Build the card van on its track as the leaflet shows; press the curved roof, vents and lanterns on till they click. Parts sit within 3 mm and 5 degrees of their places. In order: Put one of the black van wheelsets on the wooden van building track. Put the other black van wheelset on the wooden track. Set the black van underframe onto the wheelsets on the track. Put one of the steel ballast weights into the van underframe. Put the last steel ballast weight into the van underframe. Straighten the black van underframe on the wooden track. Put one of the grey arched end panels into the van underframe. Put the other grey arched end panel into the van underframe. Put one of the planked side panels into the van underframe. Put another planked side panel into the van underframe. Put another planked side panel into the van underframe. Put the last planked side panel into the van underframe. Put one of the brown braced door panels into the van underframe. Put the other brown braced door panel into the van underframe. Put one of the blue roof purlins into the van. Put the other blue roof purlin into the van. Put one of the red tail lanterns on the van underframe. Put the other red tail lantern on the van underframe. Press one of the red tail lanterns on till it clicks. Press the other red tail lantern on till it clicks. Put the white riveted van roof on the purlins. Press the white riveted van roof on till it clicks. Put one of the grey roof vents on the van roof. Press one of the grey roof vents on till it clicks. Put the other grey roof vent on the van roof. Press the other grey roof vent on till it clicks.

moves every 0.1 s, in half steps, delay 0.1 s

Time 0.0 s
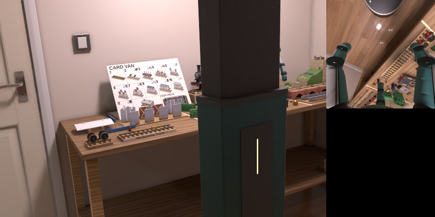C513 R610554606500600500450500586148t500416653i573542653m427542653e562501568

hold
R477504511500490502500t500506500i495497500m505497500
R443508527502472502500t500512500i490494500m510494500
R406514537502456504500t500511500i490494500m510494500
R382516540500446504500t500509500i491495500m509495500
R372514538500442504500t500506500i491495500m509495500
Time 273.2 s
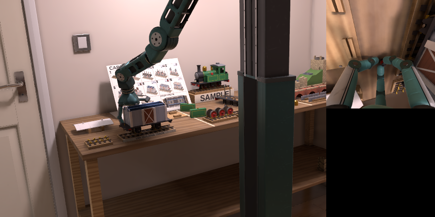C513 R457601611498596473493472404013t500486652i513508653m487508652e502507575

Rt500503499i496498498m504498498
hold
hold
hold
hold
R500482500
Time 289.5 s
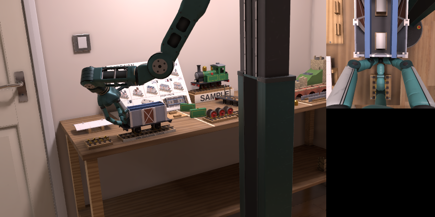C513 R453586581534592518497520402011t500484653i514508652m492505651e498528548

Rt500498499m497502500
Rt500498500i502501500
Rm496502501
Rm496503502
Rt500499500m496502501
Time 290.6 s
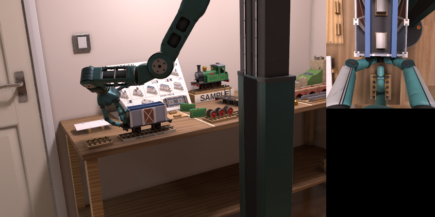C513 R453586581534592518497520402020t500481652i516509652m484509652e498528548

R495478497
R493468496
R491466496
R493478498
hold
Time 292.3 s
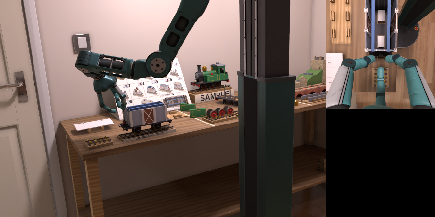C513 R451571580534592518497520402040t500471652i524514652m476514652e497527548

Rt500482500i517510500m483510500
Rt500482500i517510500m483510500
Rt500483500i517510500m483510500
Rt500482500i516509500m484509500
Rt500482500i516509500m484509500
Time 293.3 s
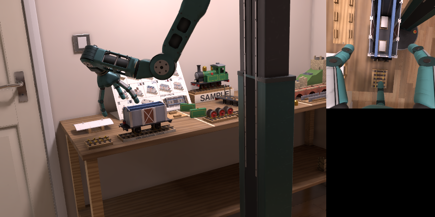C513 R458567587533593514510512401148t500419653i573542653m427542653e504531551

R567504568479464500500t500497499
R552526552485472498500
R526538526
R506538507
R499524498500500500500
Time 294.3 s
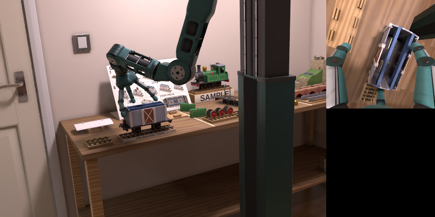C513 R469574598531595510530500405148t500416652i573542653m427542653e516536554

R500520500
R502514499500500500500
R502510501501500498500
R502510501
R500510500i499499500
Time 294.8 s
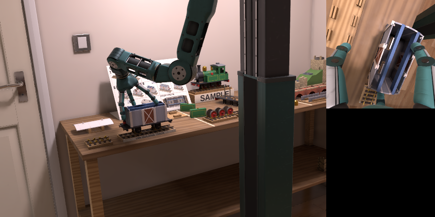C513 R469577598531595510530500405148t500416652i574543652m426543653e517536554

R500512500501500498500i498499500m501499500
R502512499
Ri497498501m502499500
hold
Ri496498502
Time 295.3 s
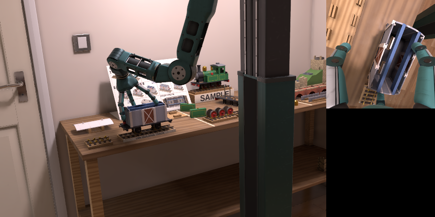C513 R469577598531595509530499405148t500415652i575543651m427542652e517536554

R502510501
Ri495497502
R502514499
R504516499505498496500i495497502m502499501
R504520501i494497503
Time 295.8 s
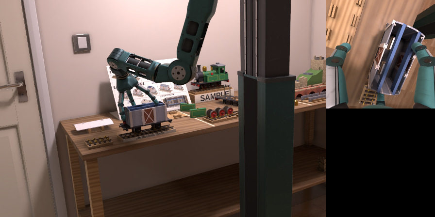C513 R469578598531595509531499405148t500415652i575543651m426543651e517536554

R504522501505500495500m502499502
R506526500i493496504
R506528500507500494500i492495504
Rm503498502
R508528500i490494504m503498502
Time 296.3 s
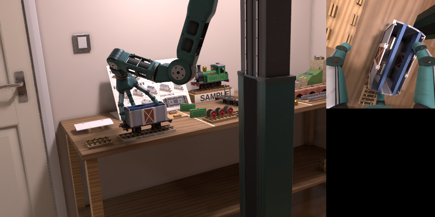C513 R469578598531595509531499405148t500415652i576544651m426543652e516536554

R508528500507500494500
Ri489494505
R506526500i489494505
R506514500508500498500i488493505m504498502
R504502499506500500500
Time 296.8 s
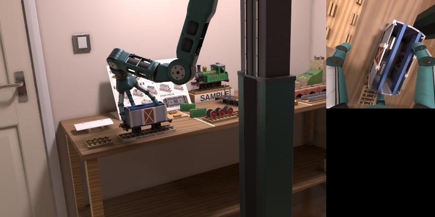C513 R469578598531595508531498405148t500415652i575543652m427542652e516536554

R502492499504502501500i488493505m503498502
R499482498505502503500
R500472500
R502468499m499501499
R500478500i505503498
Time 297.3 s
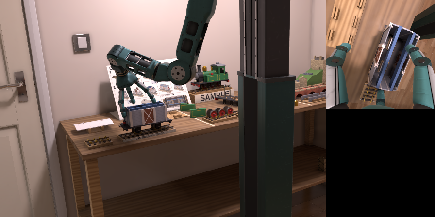C513 R469572598530595510530500405143t500416652i564537656m429541654e516536554

Ri508505496
Ri508505496m498501499
hold
R500496500
R502480499
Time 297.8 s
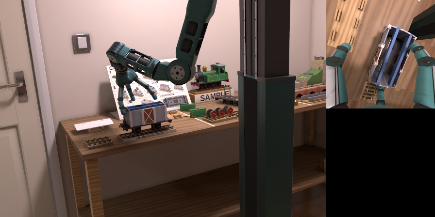C513 R469571598530595510530500405148t500415652i572542652m427542652e516536554

R503460503497500505500
R515438515492500523500
R529428527485498544500
R542456538480498560500
R545498541479500566500
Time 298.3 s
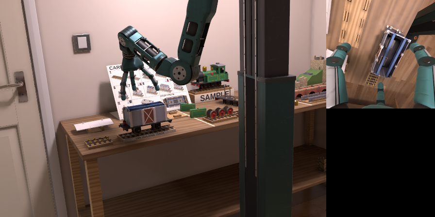C513 R473558602503600501531500405148t500415652i573542652m427542652e523537556

R539546535481500557500
R527574523486500546500
R513574511493500525500
R503556503498500509500
R498532501501500502500
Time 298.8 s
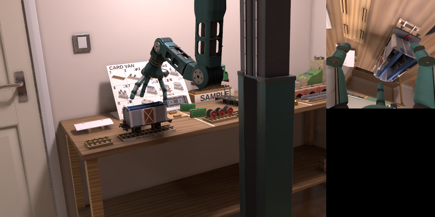C513 R478572608470595490531500405148t500415652i573542652m427542652e539540548

hold
hold
hold
hold
hold
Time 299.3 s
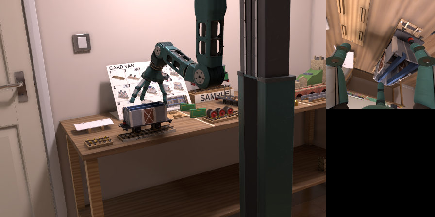C513 R478573608469595490531500405148t500415652i573542652m427542652e540540547

hold
R499502498
hold
hold
hold
R498510501
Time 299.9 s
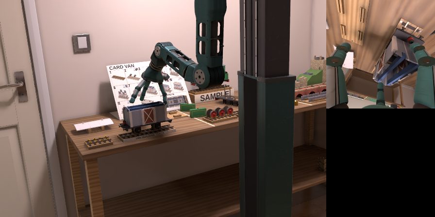C513 R478574607469595490531500405148t500415652i573542652m427542652e540540547

R498518499
R499520498
R500514500499500502500
R498510501
R498510501
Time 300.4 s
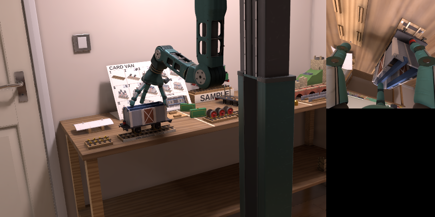C513 R478577607469594490531500405148t500415652i573542652m426543652e540540546

R498512501i500500501
R498514499499500502500m501499501
R498514499
R499514498m502499501
hold
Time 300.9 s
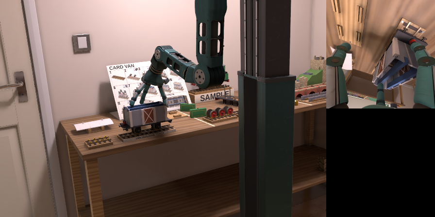C513 R478577608469594488531499405148t500415652i574543652m426543652e540540547

Ri499499501m503498501
hold
R499516498i498499501
R499520498502502506500
R500522500m504498502
R499524498
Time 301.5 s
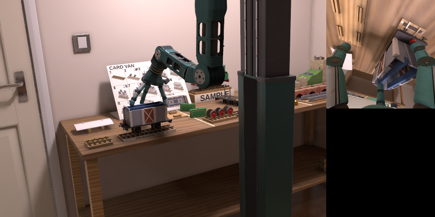C513 R478577608468594488530499405148t500415652i574543652m425543651e540540547

hold
Rm506497503
Ri497499501
Rm507496503
hold
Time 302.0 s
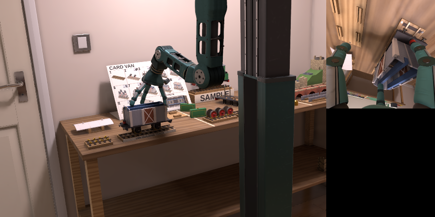C513 R478578608469594488530498405148t500415652i574543652m425544651e540540548

Ri497498502m508496503
hold
R499524498m508495504
R499528498502500506500i496498503
R499530498m509495504
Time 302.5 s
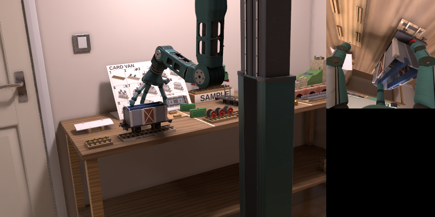C513 R478578608468594488531498405148t500415652i574543652m425544652e539540548

Rm510494504
R497530497
Ri495497502m511494504
R497530497504502507500
Rm512493505
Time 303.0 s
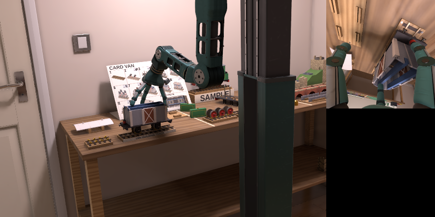C513 R478578608468594487531497405148t500415652i574543652m425544651e539540548

Ri495497503
R497526497505500505500m513493505
R496516495507500502500m513492505
R496504495506500500500
R497494497506500500500m513493505
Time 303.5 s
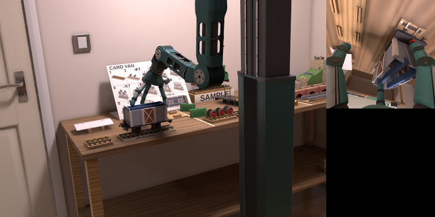C513 R478577608469594488531498405148t500415652i573542653m428542653e539540548

R499484498506500500500
R501474498
R504470499i500500499m505497501
R502480499i503502498m495503498
Rm490506496
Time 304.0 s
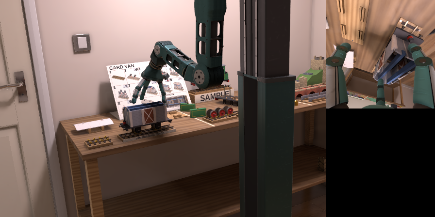C513 R478572607469595490531500405142t500416652i570540654m437536656e539540548

R498500501
hold
R500492500m497502499
R500458500
R490424501
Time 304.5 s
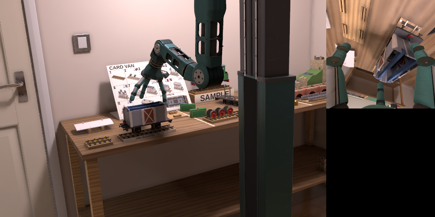C513 R478568607469595490531500405148t500415652i572542653m427542653e539540549

R455412509503494495500
R417426515505490488500
R383458521508488483500
R365488522507490481500
R361504523507490481500
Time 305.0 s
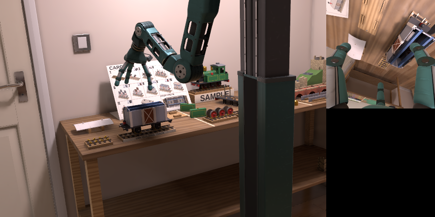C513 R456553612480598493538501407148t500415652i572542653m427542652e517534565

R363506523510492483500
R365508524508494483500
R369510523508494483500
R384510523506496486500
R404508519505496488500
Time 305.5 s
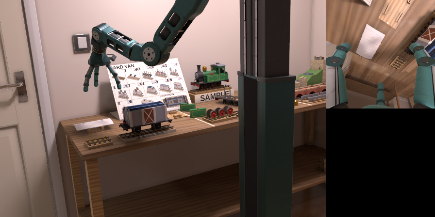C513 R422555617497600498543499410148t500415652i572542653m427542653e488515573

R443506512505498495500
R480502504
R500504500
R502500501
hold
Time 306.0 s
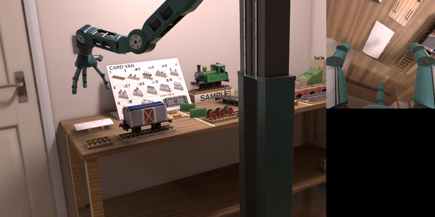C513 R415556619500600500544500410148t500415652i572542653m427542653e481508574

R501508502
R500520500e500518500
R500534500e500534500
R502544499e498544501
R500552500e500544500
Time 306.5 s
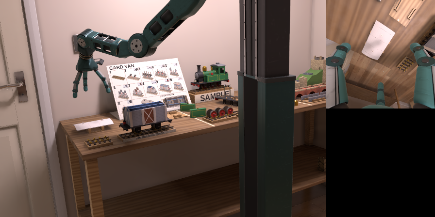C513 R415562619500600500544500410148t500415652i572542653m427542653e481514574

R500550500e500542500
R500544500e500540500
R500536500e498538501
R500538500e500538500
R500536500e498538501
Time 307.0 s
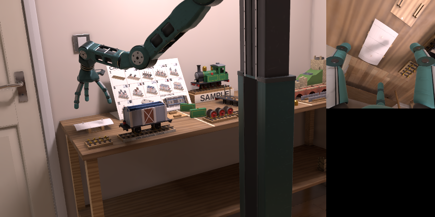C513 R415574619500600500544500410148t500415652i572542653m427542653e482524574

R500538500e498540501
R500542500e500542500
R500542500e500542500
R500540500e500540500
R500538500e498540501
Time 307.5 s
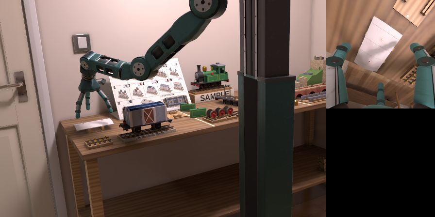C513 R415585619500600500544500410148t500415652i572542653m427542653e482535574

R500538500e498540501
R500530500e498540501
R500516500e498528501
hold
hold
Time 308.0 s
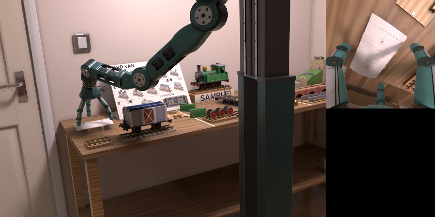C513 R415591619500600500544500410148t500415652i572542653m427542653e481543574

hold
hold
hold
R500530500
R500554500
R502550499499502498500
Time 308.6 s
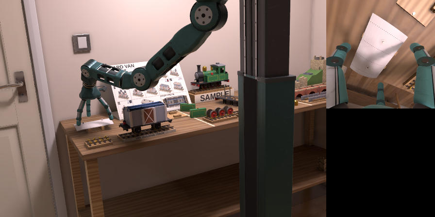C513 R415595619500600500544500410148t500415652i572542653m427542653e482543574

R500528500
R498512501
hold
hold
hold
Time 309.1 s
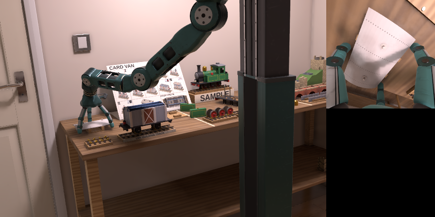C513 R415600619500600500543500410148t500415652i572542653m427542653e481543574

Rt500507500i496498500m505497500
Rt500512500i491495500m510494500
Rt500512500i490494500m510494500
Rt500501501i499499501m501499501
Rt500502502i497498502m504498502
Rt500503502i496498502
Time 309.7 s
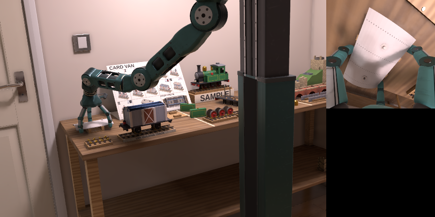C513 R415600619500600500543500410136t500424653i566538653m434538653e481543574

Rt500505501i494496501m506496501
Rt500506501
Rm505497501
Rt500507501i496497501
Rm504497501
R500490500t500506501i496497501m504497501
R500472500
R497456474500498500500
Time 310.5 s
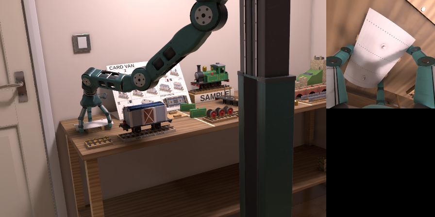C513 R415599619500600500543500410131t500425653i563537654m437536654e481543574

R490450430500496500500
R484452392500492500500
R481454376500492500500
R482456372499490498500i496496501m504496501
R482458370499490498500i496496501m504496501
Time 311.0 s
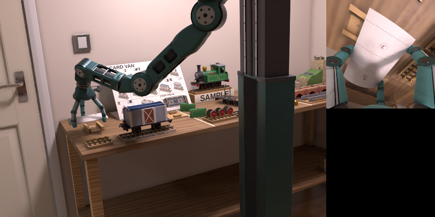C513 R412586597500600500548500412131t500425653i563537654m437536654e480547561

R480458371499490498500i497496501m503496501
R480458371498490501500i497496501m503496501
R480456373498490501500i497496501m503496501
R480456373500490500500i497496501m503496501
R480458373499488498500i497496501m503496501
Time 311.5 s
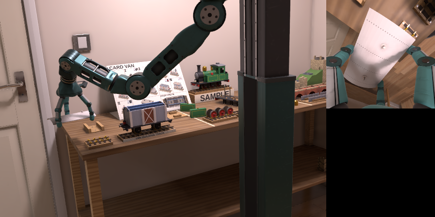C513 R406575563500600500556500417131t500425653i563536654m437536654e476544545

R482458372499488498500i497496501m503496501
R482458372500490500500i497496501m503496501
R482456372500490500500i497496501m503496501
R482460380500492500500i497496501m503496501
R484464394498494501500i497496501m503496501
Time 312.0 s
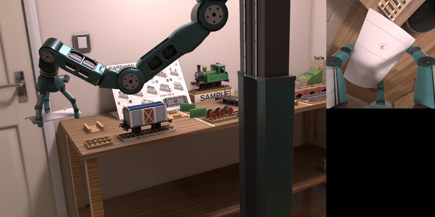C513 R401564529500600501564500423131t500425653i563536654m437536654e470533527

R489476426498496501500i498496501m502496501
R495488468i498496501m502496501
R498498494i498496501m502495501
Ri497495501m503495501
Ri497495501m503495501
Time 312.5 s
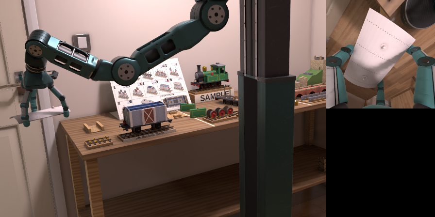C513 R400560516500600500566500425131t500425653i564537654m437537654e469528521

Ri497495501m502495501
Ri498495501m502495501
Ri498495501m502495501 B494500502
Ri498495501m502495501 B485500507
Ri498495501m502495501 B473500512
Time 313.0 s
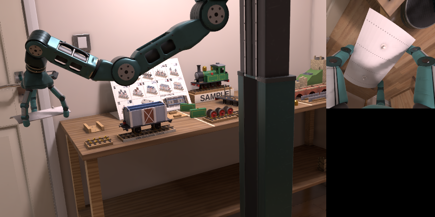C513 R400560516501600500566500425131t500425653i563537654m437537654e471528521

Ri498495501m502495501 B462499517
Ri498495501m502495501 B452499521
Ri498495501m502495501 B444499524
Ri498495501m502495501 B438499525
R502498500500498500500i498495501m502495501 B434498528
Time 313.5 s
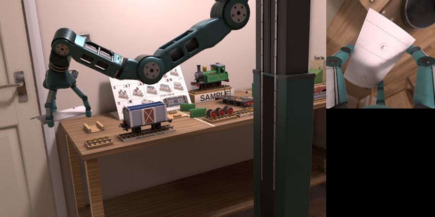C513 R426560510500600500571500430131t500425653i564537654m437537654e499528521

Ri498495501m502495501 B432498530
R502498500i498495501m502495501 B432498529
Ri498495501m502495501 B433498527
Ri498495501m502495501 B436498527
Ri498495501m502495501 B441499525
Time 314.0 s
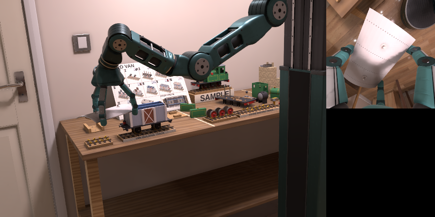C513 R466560505500600500579500438131t500425653i564537654m437537654e536528523

Ri498495501m502495501 B448499521
Ri498495501m502495501 B457499518
R496502500i498495501m502495501 B467499515
Ri498495501m502495501 B478500509
Ri498495501m502495501 B489500503
